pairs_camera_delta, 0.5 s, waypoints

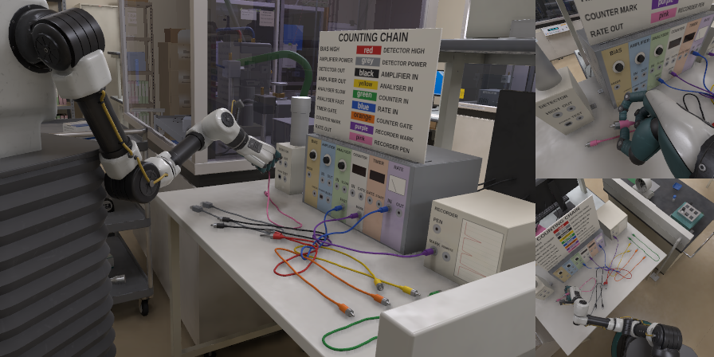R -5 -35 1381, 12 55 82, 95 17 -26, 0, tips 16 35 106, 27 55 107, 7 45 62, -10 43 55, -22 42 50. Base. Camera 1266, 3 -96 -27

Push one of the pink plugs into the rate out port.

position x=+84 y=+26 z=-102 rotation rx=+0.7 ry=+11.5 rz=+10.9 grip=-1 thumb thumb_x=+5 thumb_y=+10 thumb_z=-5 index index_x=-6 index_y=-8 index_z=-4 middle middle_x=+0 middle_y=+0 middle_z=+0 ring ring_x=+0 ring_y=+0 ring_z=+0 little little_x=+0 little_y=+0 little_z=+0 | base forward=+0 left=+0 turn_left=+0.0
